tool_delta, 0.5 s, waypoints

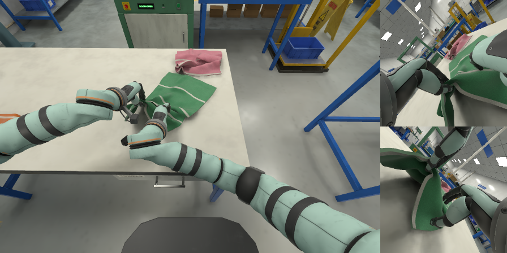R -91 458 339, 8 90 43, 15 -44 88, 50, tips 13 8 105, 18 70 106, 3 71 106. L -166 410 386, 10 94 33, -25 35 -90, 6, tips 11 -25 105, 14 -44 106, 3 -43 106. Base. Head 0 46. Camera 1306, 0 83 56, 100 0 0

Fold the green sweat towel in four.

R502497512500500500501t500500500i500500500m500500500 L501500500500500500494t503479493i502513495m501505497 B500500500 E500499
